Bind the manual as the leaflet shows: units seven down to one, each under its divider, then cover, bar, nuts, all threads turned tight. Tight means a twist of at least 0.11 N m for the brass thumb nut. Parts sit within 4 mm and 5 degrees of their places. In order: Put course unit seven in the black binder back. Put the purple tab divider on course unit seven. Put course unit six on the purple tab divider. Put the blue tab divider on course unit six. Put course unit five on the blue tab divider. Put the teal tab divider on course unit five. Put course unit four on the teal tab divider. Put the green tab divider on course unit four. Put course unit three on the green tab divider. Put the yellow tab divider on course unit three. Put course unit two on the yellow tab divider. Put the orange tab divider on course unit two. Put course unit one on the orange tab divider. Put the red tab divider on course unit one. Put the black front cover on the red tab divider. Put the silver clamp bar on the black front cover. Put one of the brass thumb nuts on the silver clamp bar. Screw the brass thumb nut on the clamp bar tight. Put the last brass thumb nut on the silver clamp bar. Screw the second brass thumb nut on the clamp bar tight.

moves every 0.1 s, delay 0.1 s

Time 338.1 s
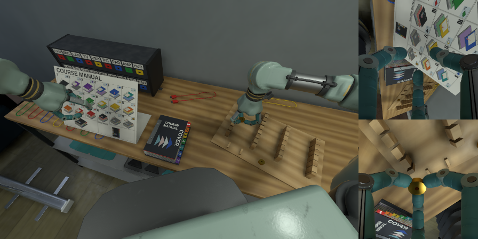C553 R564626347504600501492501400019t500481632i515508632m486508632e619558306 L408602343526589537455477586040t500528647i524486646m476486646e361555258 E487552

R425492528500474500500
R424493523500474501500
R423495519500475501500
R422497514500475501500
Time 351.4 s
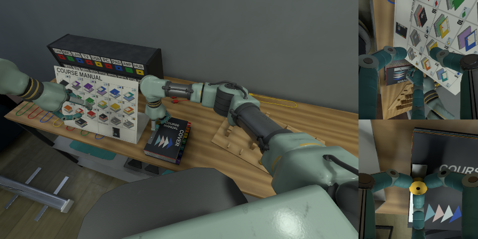C553 R474646356500600501575501433019t500482632i516509632m485509632e540581331 L408602343526589537455477586040t500528647i524486646m476486646e361554258 E487552

R501498499500572500500
R501497500500573500500
R502497499500573500500
R502498499500572500500
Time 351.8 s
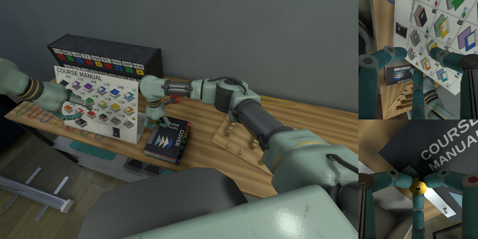C553 R474646356500600500495500400019t500482632i516509632m485509631e540577332 L408602343526589537455477586040t500528647i524486646m476486646e361554258 E487552

R502498499500572500500t500504498i494496496m506495496
R502498499500572500500
R502497499500572500500
R502497499500572500500
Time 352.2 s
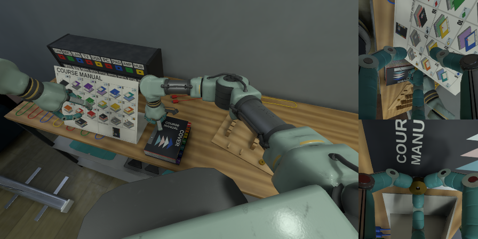C553 R474646356501600500426501433019t500482632i516509632m485508632e539574333 L408602343526589537455477586040t500528647i524486646m476486646e362554258 E487552

R502497499500572500500
R502498499500572500500
R502498499500572500500
R502497499500572500500
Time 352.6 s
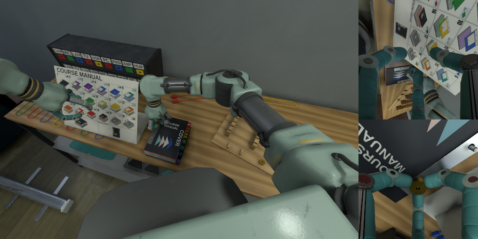C553 R474646356501600500400501505019t500482632i516509632m485508632e539571334 L408602343526589537455477586040t500528647i524486646m476486646e362554258 E487552

R502497498500572500500
R501497498500572500500t500503498i495497497m505495496
R501497498500572500500
R501498498500572500500e495486501
